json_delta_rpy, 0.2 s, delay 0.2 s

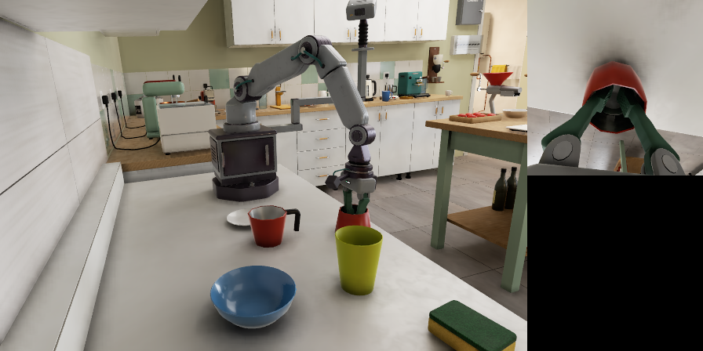R 442 158 30, -1 -9 -100, -100 0 1, 9. Camera 1132 -277 391, -92 28 -28, 30 95 -5

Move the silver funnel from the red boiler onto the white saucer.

{"arm": {"position": {"x": 0.2, "y": -0.4, "z": 5.5}, "rotation": {"roll": 4.9, "pitch": 0.1, "yaw": 0.0}, "grip": 0.19}}
